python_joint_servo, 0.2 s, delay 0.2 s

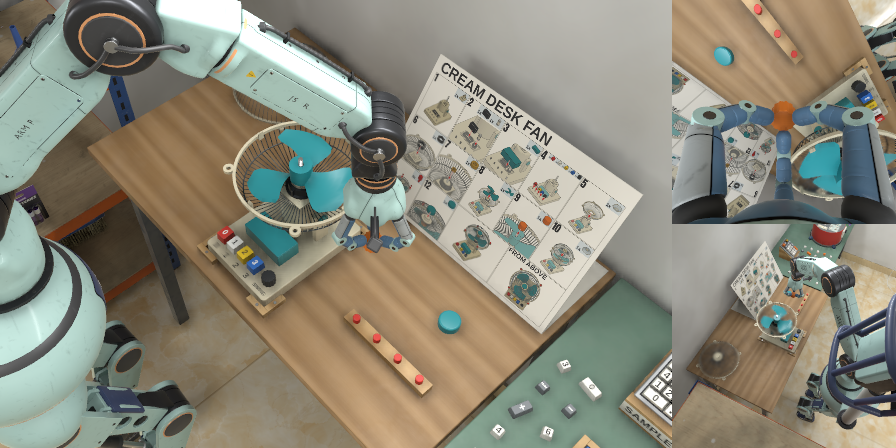R joints 39 32 91 6 50 -148, 417 -340 193, 1 -1 -100, -28 96 -1, 23, tips 0 -21 132, 17 9 132, -16 9 132. Torso joints 278. Base. Camera -75 -794 1168, 39 43 -81, 74 -67 0
arm.servo_j([0.672, 0.565, 1.583, 0.109, 0.879, -2.586])
arm.gripper.move(0.023)
arm.move_thumb(0.000, -0.021, 0.132)
arm.move_index(0.017, 0.009, 0.132)
arm.move_middle(-0.016, 0.009, 0.132)
torso.move(0.278)
base.move(0.000, 0.000, 0.000)

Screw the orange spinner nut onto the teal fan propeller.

arm.servo_j([0.529, 0.417, 1.730, 0.086, 0.873, -2.717])
arm.gripper.move(0.008)
arm.move_thumb(0.000, -0.015, 0.129)
arm.move_index(0.010, 0.005, 0.128)
arm.move_middle(-0.009, 0.005, 0.128)
